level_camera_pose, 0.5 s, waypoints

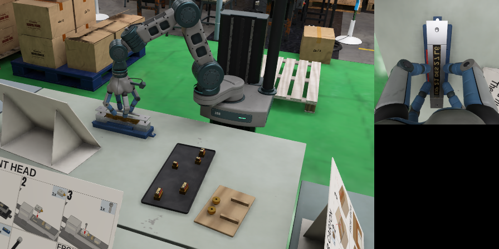R -240 763 1419, 1 100 3, -91 2 -42, 46, tips 0 -32 156, 33 0 156, 0 33 156, -32 0 156. Base. Camera 1703, 2 50 87, 100 -4 0
R440691605501600503409502458046t500500500i500500500m500500500r500500500 B500500500

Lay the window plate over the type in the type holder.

R440692604504599511409508459031t500511496i482500493m500481493r518500493
